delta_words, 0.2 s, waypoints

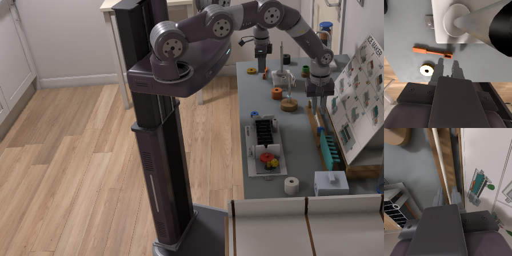R 369 919 1425, 0 100 0, 100 0 -6, 20. L 216 941 1848, 0 100 0, -24 0 -97, 24. Base. Camera 993, -6 55 83, 99 11 0

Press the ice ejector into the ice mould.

R left 1 down 28 away 1 tipaway 0 B500500500
